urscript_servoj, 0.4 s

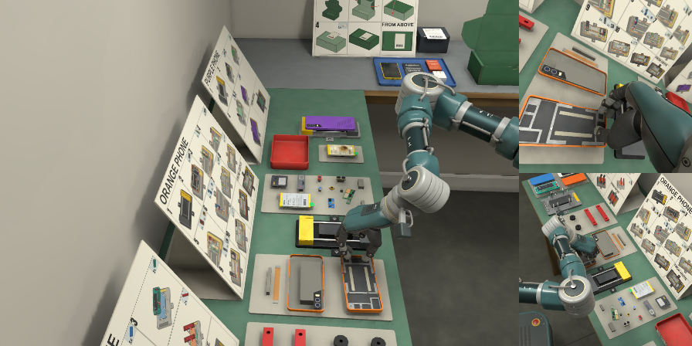R joints 98 25 -95 126 59 -94 104, 444 34 52, 0 0 -100, 100 -6 0, 22, tips 15 29 124, 24 65 125, 6 66 125, -10 40 66, -21 39 59. Torso joints 558. Base. Camera 379 825 833, 27 -76 -59, -94 -33 -2
servoj([1.7157, 0.4330, -1.6598, 2.1969, 1.0328, -1.6376, 1.8218])
rq_move(197)
set_thumb([0.015, 0.029, 0.124])
set_index([0.024, 0.065, 0.125])
set_middle([0.006, 0.066, 0.125])
set_ring([-0.010, 0.040, 0.066])
set_little([-0.021, 0.039, 0.059])
set_torso([0.558])
set_base([0.000, 0.000, 0.0000])

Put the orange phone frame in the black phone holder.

servoj([1.6935, 0.4918, -1.6626, 2.2436, 0.9836, -1.4553, 1.5673])
rq_move(88)
set_thumb([0.015, 0.008, 0.124])
set_index([0.024, 0.085, 0.125])
set_middle([0.006, 0.086, 0.125])
set_little([-0.021, 0.039, 0.060])
